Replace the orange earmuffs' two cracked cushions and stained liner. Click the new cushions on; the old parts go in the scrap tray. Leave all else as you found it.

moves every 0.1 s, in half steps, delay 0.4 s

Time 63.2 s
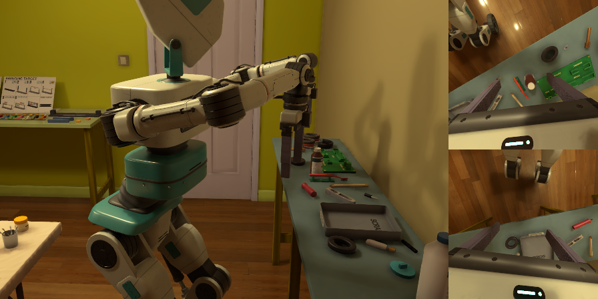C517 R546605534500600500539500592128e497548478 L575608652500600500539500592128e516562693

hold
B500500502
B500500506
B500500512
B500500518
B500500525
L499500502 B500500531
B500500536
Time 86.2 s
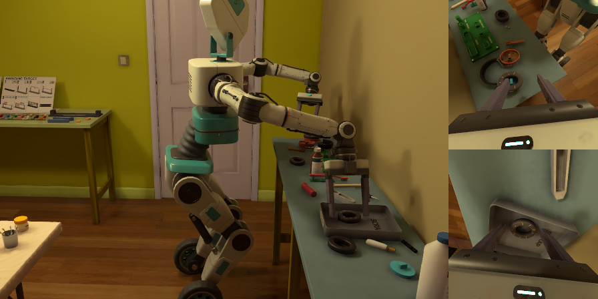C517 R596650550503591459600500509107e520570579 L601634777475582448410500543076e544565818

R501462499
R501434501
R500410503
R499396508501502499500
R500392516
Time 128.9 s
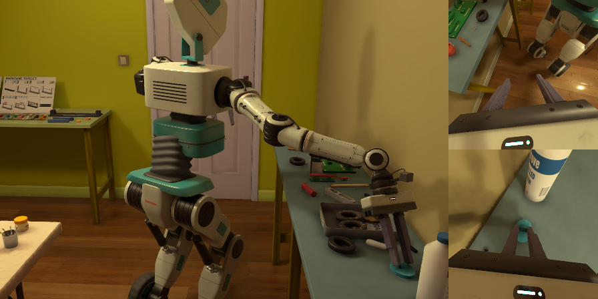C517 R610649481515583446403500474024e539583560 L500632769519582446406500467072e418560780

R500426523502498501500
R503418545502496501500e462470487
R504430571502494501500
R507450590502492501500
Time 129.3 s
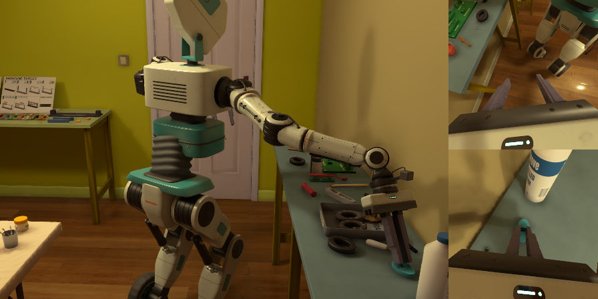C517 R610647481515583446403500474015e538582560 L500632769519582446406500467072e418560780

R507470603502490501500
R506484608503490502500
R508496609503490502500e487502498
R508502612503490502500e496506499
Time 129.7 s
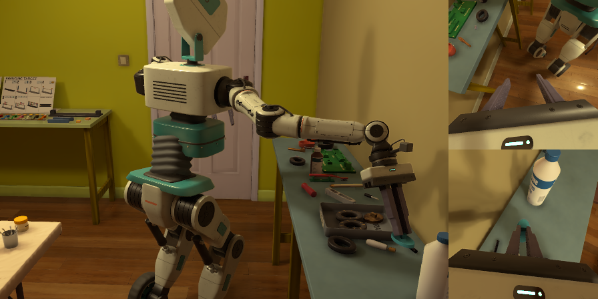C517 R610630491516583447404500471015e531575557 L500632769519582446406500467072e418560780

R508504612504492501500e500504500
R508502612504492501500e504502501
R508502612502490501500e513502502
R508504612502490501500e522502504
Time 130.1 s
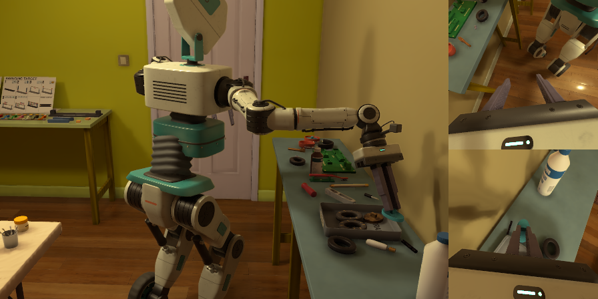C517 R612625510519584449406499465015e524573555 L500632769519582446406500467072e418560780

R510504613503490502500e531502506
R508502612503490502500e537502508
R510502610503490500500e538500509
R510502610503490500500e548498513
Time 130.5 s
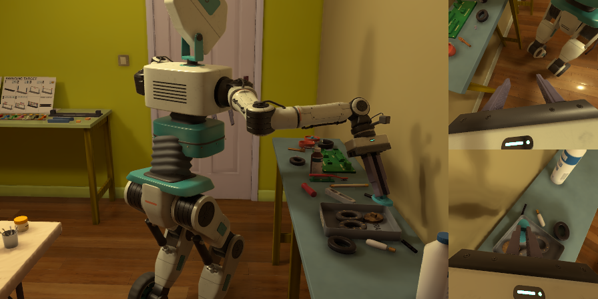C517 R614625538522584451410499457015e525573555 L500632769519582446406500467072e418560780

R507500610502490501500e557498518
R507500610502490501500e560504523
R508500609502490501500e564488525
R507500610502490501500e567472528
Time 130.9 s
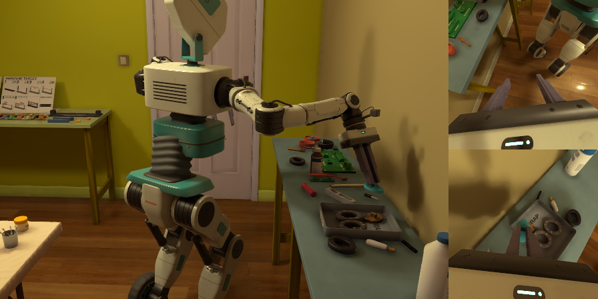C517 R616626562526585454413500451015e533574557 L500632769519582446406500467072e418560780

R501502611502490501500
R501500611503488500500
R499500607502490501500
R497500610502490501500
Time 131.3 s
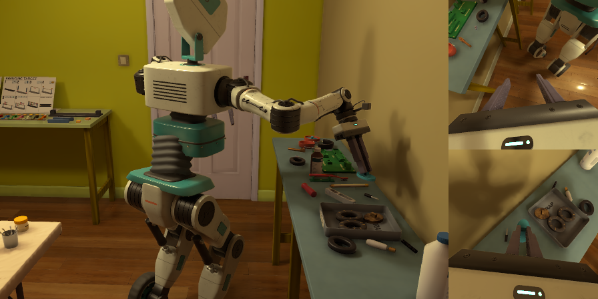C517 R617626586529585457417500444015e546572562 L500632769519582446406501467072e418560780

R497500610500490500500
R492500610500490500500
R491500608501490498500
R490500610501488498500e555494579
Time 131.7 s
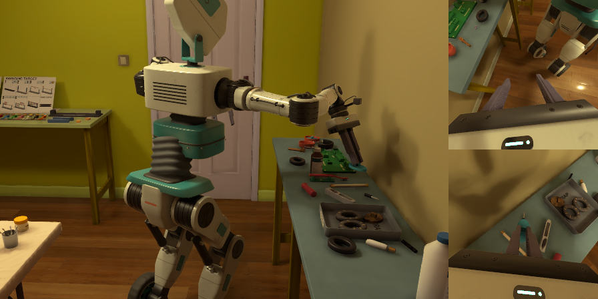C517 R617626610532586460422500438015e561570571 L500632769519582446406501467072e418561779

R488500609500490500500e551490586
R486502608500490500500e546488592 Le503496500
R484502608500490500500e539492595
R484498608501490498500e531492596
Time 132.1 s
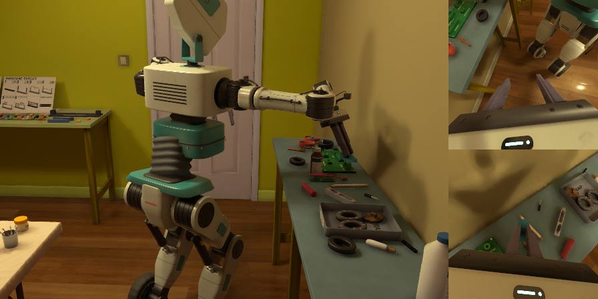C517 R616626635536585462427500432015e576569587 L500632769519582446406500467072e418561779

R484500608501488498500
R484500608500488500500
R482500610500490500500e508480602
R482500610501490498500e499460604
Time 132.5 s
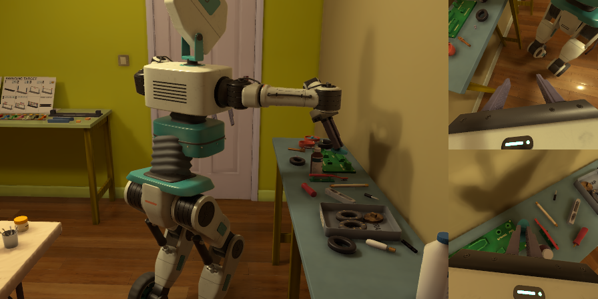C517 R613626659539585465432500427015e586567607 L500632769519582446406500467072e418560779

R484498608501490498500e491460598
R484498608501490498500e484476598
R485500609501488498500
R484500608501488498500
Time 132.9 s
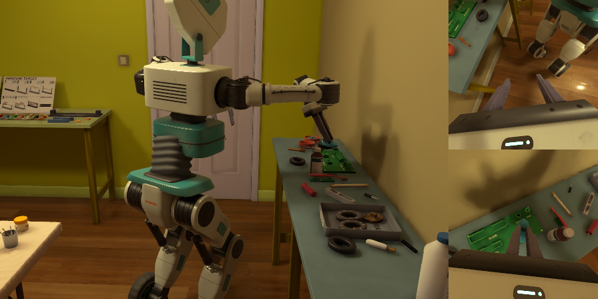C517 R609626683542585467438500421015e590565630 L500632769519582446406500467072e418560779

R484502608500490500500
R484504608500490497500
R484510608500488497500
R485516606500488497500
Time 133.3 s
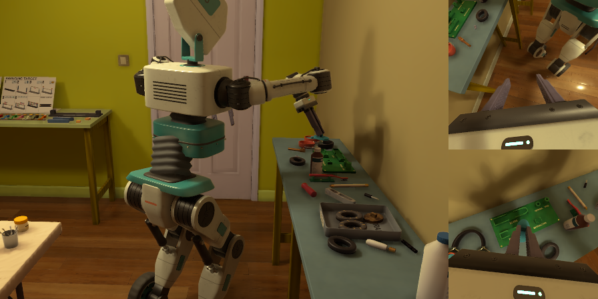C517 R606626706545584470444501417015e587559653 L500632769519582446406500467072e418560779

R486534595501490498500
R488550579501492498500
R495554546
R500548517
